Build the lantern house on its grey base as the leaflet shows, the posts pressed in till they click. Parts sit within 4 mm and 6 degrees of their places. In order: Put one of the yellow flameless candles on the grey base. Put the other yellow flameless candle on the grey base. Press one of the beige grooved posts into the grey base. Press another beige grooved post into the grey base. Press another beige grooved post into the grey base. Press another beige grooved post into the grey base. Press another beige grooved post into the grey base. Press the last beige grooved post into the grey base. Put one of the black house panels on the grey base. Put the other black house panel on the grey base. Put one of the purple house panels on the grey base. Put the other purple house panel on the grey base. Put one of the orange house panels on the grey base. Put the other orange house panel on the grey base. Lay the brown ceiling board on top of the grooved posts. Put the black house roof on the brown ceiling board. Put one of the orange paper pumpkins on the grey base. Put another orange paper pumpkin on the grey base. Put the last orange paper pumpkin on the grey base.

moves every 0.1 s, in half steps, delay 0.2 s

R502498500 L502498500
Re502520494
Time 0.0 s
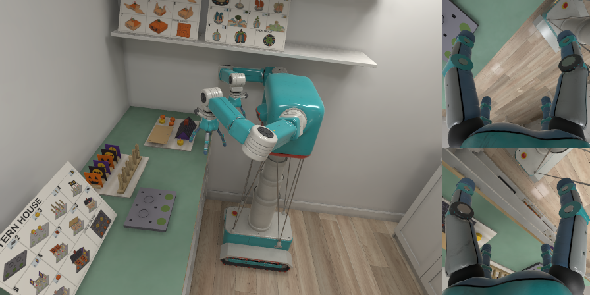C535 R534684582500600501494501400126t500427623i572500623m500572623r428500623e522647651 L504670495501600499507501600126t500573623i573500623m500427623r427500623e547626438

Re504548486
Re506562482
Re508558480
hold
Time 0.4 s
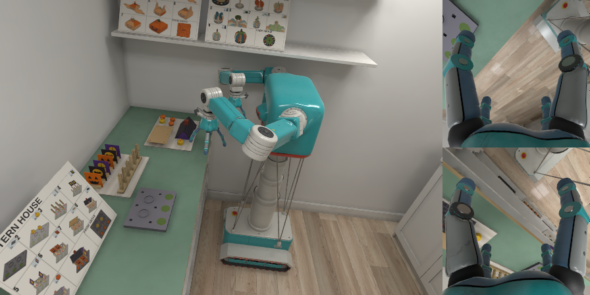C535 R534684582501600500494500400126t500427623i572500623m500572623r428500623e522655648 L504670495501600499507501600126t500573623i573500623m500427623r427500623e547626438

Re502512496 L502496500
hold
hold
hold
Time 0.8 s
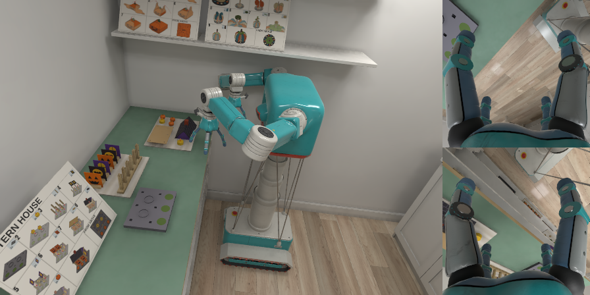C535 R534684582500600500494500400126t500427623i572500623m500572623r428500623e523659647 L504670495501600499507501600126t500573623i573500623m500427623r427500623e547626438

B500500502
B500500507
B500500515
B500500523
B500501530
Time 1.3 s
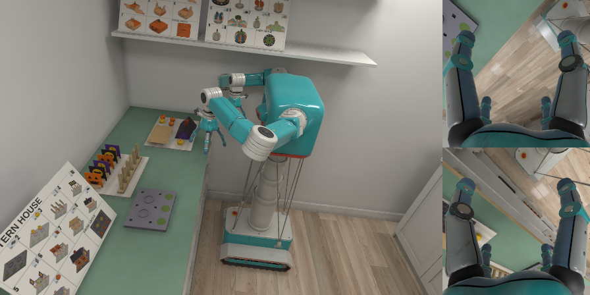C535 R534684581500600500495500400126t500427623i572500623m500572623r428500623e522659645 L504670495501600499506501600126t500573623i573500623m500427623r427500623e549626438

L504498498 B499502535
B499503540
B500504546
B500506553
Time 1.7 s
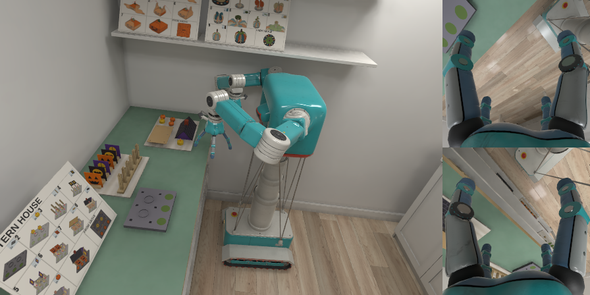C535 R534684576500600501504500400126t500427623i572500623m500572623r428500623e515659638 L512670487501600499497501600126t500573623i573500623m500427623r427500623e563626434

R500498498 B499507558
L502496500 B499509562
B500511566
L502498498 B500513572
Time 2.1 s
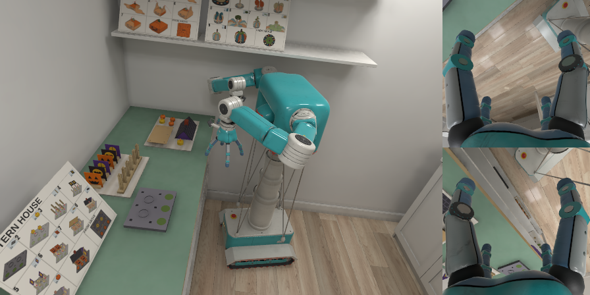C535 R534684566500600501519501402126t500427623i572500623m500572623r428500623e505659624 L527670475501600500481501598126t500573623i573500623m500427623r427500623e586626431

B500515575
B501517578
B502520582
R500498498 B503522582
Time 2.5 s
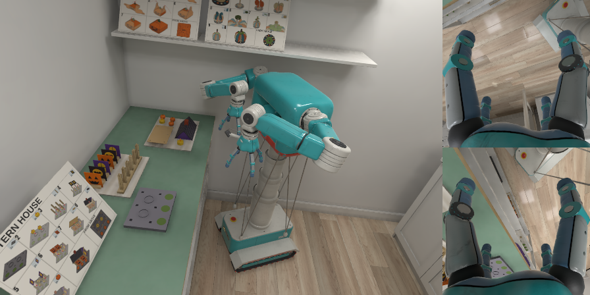C535 R536684554500600501539501408126t500427623i572500623m500572623r428500623e496659603 L549670463501600500461501592126t500573623i573500623m500427623r427500623e617626432

B503525579
B503527576
B503530575
B503532575
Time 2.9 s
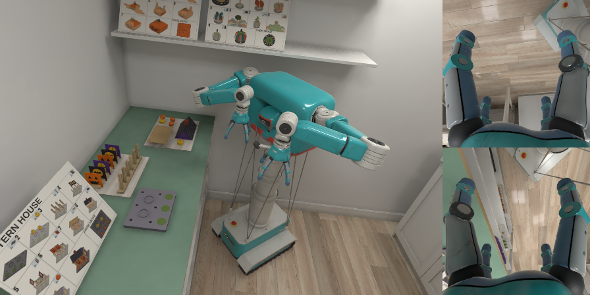C535 R542684538500600501562501421126t500427623i572500623m500572623r428500623e490659576 L578670453501600500439501579126t500573623i573500623m500427623r427500623e652626442

R502498498 B503535569
B502538568
B503541563
L500498498 B502544558
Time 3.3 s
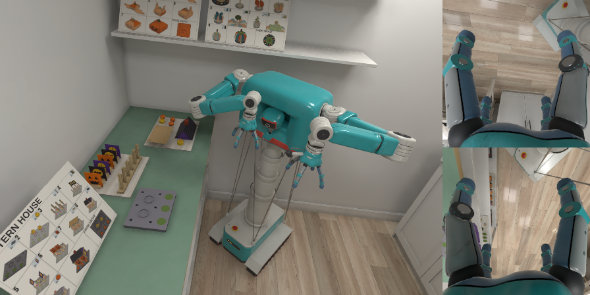C535 R551684524500600501580501440126t500427623i572500623m500572623r428500623e491659546 L608670452501600500420501560126t500573623i573500623m500427623r427500623e682626460

B501546556
B501548552
B500551546
B499553543
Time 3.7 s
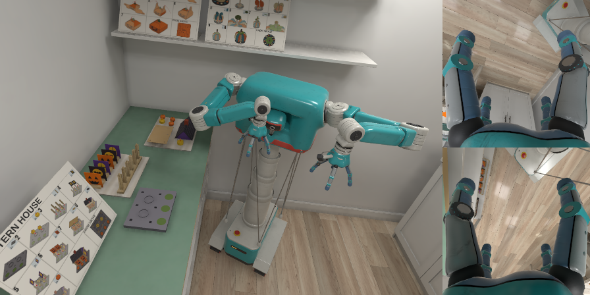C535 R561684513500600500592501461126t500427623i572500623m500572623r428500623e497659522 L633670456501600501408501540126t500573623i573500623m500427623r427500623e703626480

B499555539
B499558533
B499560527
B498561523
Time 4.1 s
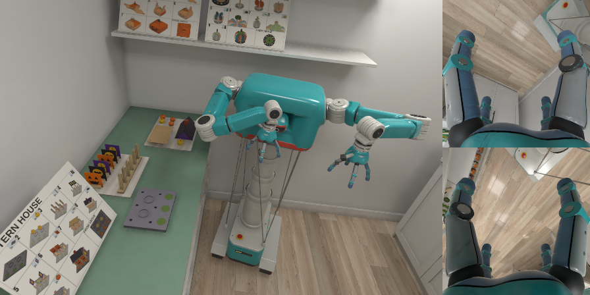C535 R571684506499600500598501478126t500427623i572500623m500572623r428500623e506659504 L651670463501600501403501523126t500573623i573500623m500427623r427500623e715626498

L500498500 B498563516
B497564511
B496566505
B496566500
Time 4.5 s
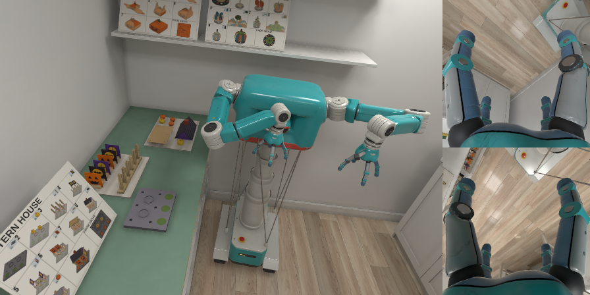C535 R577684502499600500599501490126t500427623i572500623m500572623r428500623e512659493 L663670468501600501401501511126t500573623i573500623m500427623r427500623e721626510

B495566506
hold
hold
hold
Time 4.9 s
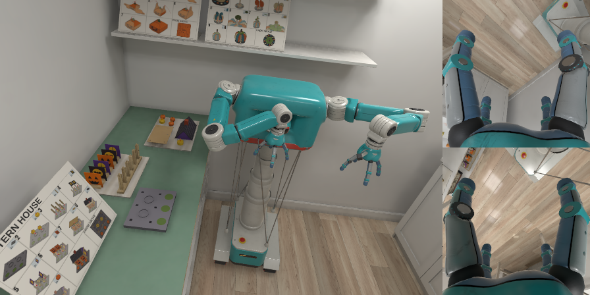C535 R577684502499600500599501488126t500427623i572500623m500572623r428500623e511659494 L661670467501600501401501512126t500573623i573500623m500427623r427500623e720626508

hold
hold
hold
B500500500
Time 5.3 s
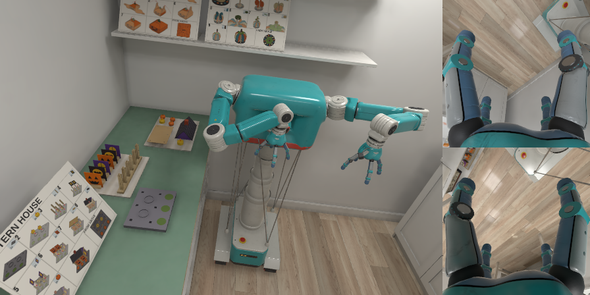C535 R579684501499600500600501492126t500427623i572500623m500572623r428500623e513659492 L665670470501600501400501509126t500573623i573500623m500427623r427500623e722626512

B504500504
B513499509
B524500509
B537500490
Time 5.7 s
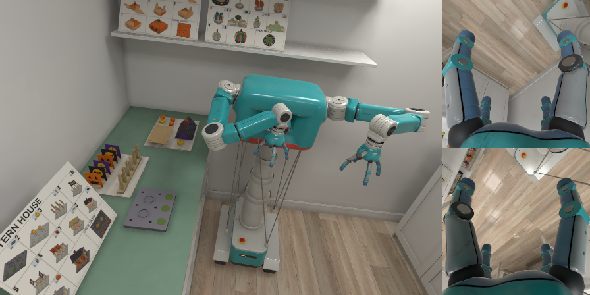C535 R578684500500600500600500492126t500427623i572500623m500572623r428500623e514659488 L664670468501600501400501509126t500573623i573500623m500427623r427500623e722626511

B547499486
B555498485
B560498487
B564497490
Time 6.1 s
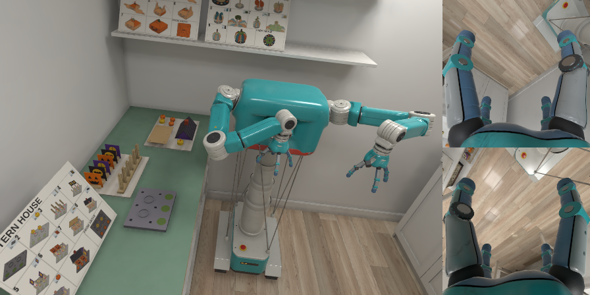C535 R578684482500600500600501493126t500427623i572500623m500572623r428500623e512659469 L664670451501600501400501508126t500573623i573500623m500427623r427500623e721626490

B564497492
B559496495
B555496498
B546496503
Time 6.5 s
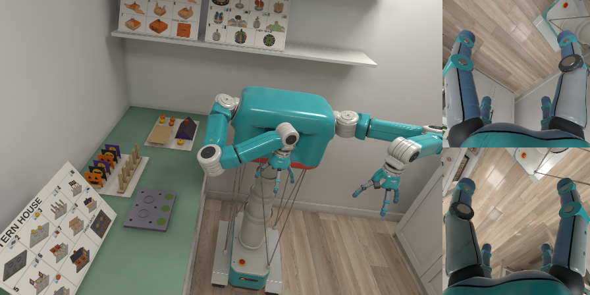C535 R574684455500600501600501490126t500427623i572500623m500572623r428500623e508659445 L659670422501600501401501510126t500573623i573500623m500427623r427500623e717626461

B535496506
B523496508
B511496509
hold
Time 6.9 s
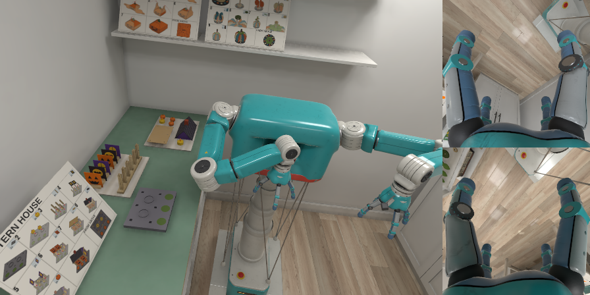C535 R571684438500600501599501488126t500427623i572500623m500572623r428500623e506659430 L656670403501600501401501512126t500573623i573500623m500427623r427500623e715626444

hold
hold
hold
hold
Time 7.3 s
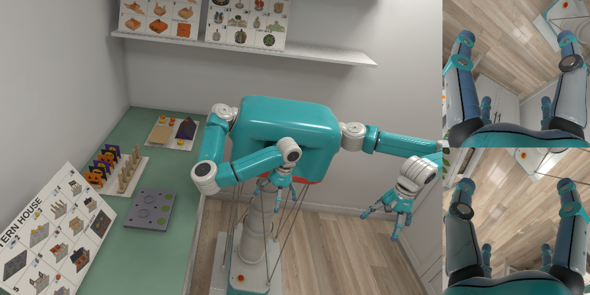C535 R572684437499600500600501490126t500427623i572500623m500572623r428500623e506659428 L657670404501600501401501510126t500573623i573500623m500427623r427500623e715626445

hold
hold
hold
hold
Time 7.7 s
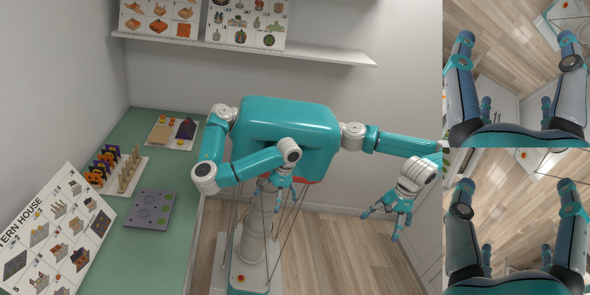C535 R572684437499600500600501490126t500427623i572500623m500572623r428500623e507659428 L657670404501600501401501510126t500573623i573500623m500427623r427500623e715626445

B500500497
B500500488
B500500474
B501500458
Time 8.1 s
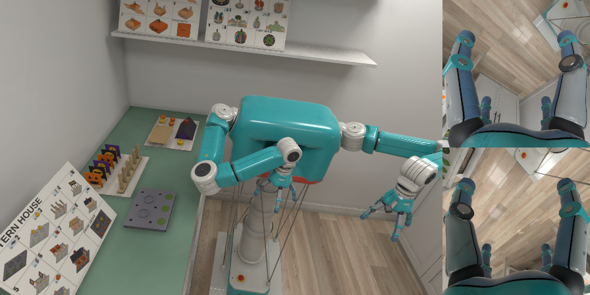C535 R572684437499600500600501490126t500427623i572500623m500572623r428500623e506659429 L657670404501600501401501510126t500573623i573500623m500427623r427500623e715626444

R498498502 L498498500 B501498447
B500497439
L498498498 B500496432
B500494428
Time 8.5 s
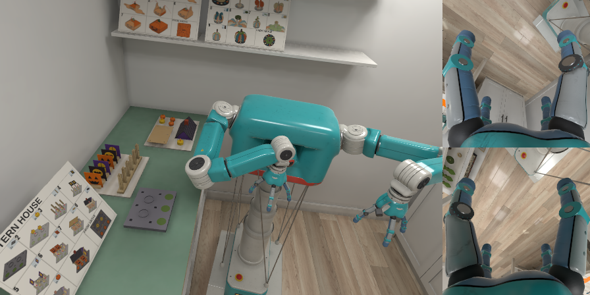C535 R564684438499600500597501478126t500427623i572500623m500572623r428500623e497659440 L645670395501600501403501523126t500573623i573500623m500427623r427500623e706626425

B501491427
B501489425
B501487429
R500498502 B502484435
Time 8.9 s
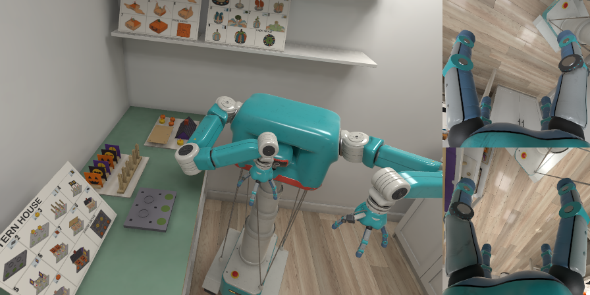C535 R552684444500600500590501457126t500427623i572500623m500572623r428500623e486659460 L621670383501600501410501543126t500573623i573500623m500427623r427500623e687626400

B503482441
R498498500 L498498500 B503480453
B503479465
B503477478
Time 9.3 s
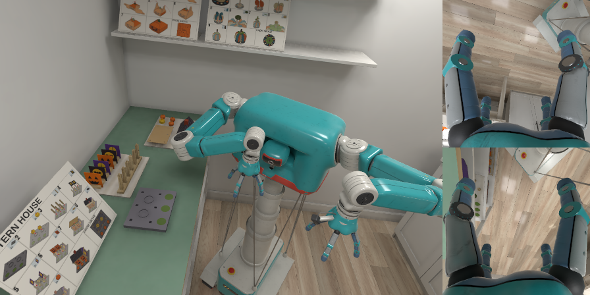C535 R542684450500600501581500441126t500427623i572500623m500572623r428500623e481659477 L598670378501600500420501559126t500573623i573500623m500427623r427500623e668626383

L504496504 B503476492
hold
hold
L502498502
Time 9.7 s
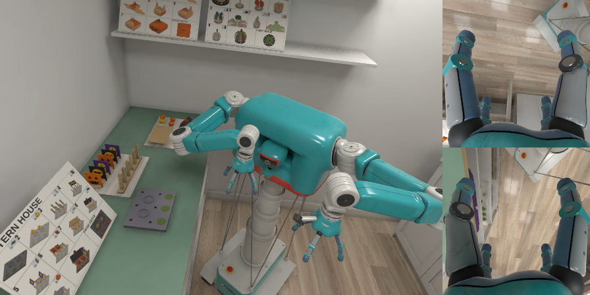C535 R539684452500600501577500436126t500427623i572500623m500572623r428500623e480659481 L591670377501600500423501564126t500573623i573500623m500427623r427500623e663626379

R500498500
hold
hold
hold
